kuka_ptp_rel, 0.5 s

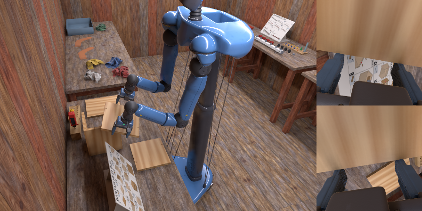R joints -22 1 125 -18 -112 -63, 446 -136 323, 30 -19 -93, 92 -21 34, 80. L joints -8 7 114 5 -100 -93, 519 131 303, 32 -14 -94, -91 21 -35, 79. Torso joints 836. Base. Camera 635 1198 1300, -26 -76 -60, -95 31 2

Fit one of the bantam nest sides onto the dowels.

R: PTP_REL {A1 15.03, A2 11.68, A3 -14.80, A4 9.73, A5 -1.14, A6 -17.04}
R: GRIP(80.3)
L: PTP_REL {A1 -7.27, A2 12.80, A3 -16.44, A4 -4.95, A5 -4.91, A6 12.44}
L: GRIP(79.7)
